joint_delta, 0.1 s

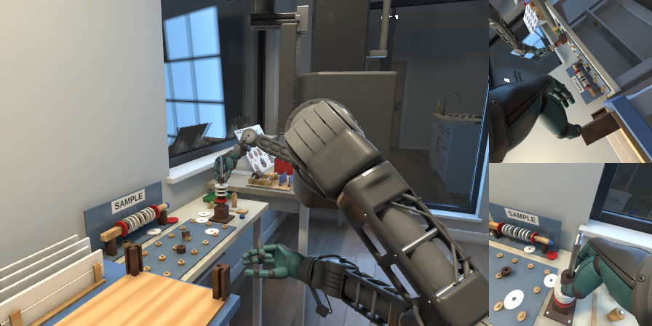R joints -26 42 47 104 75 -72 2, 392 -569 180, 11 40 -91, 96 -27 0, 16, tips 15 24 124, 15 65 125, 7 45 62, -10 43 56. L joints -44 35 -57 125 -126 -45 21, 188 42 129, 97 23 -2, -23 97 -1, 45, tips 15 -17 124, 24 -77 126, 7 -77 125, -10 -40 66. Torso joints 372. Base. Camera 90 781 557, 14 -97 -22, -99 -15 0

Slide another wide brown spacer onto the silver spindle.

R500494493494495510491485t501517496i502485495m500500500r500500500 L500500500500500500500499t500500500i500500500m500500500r500500500
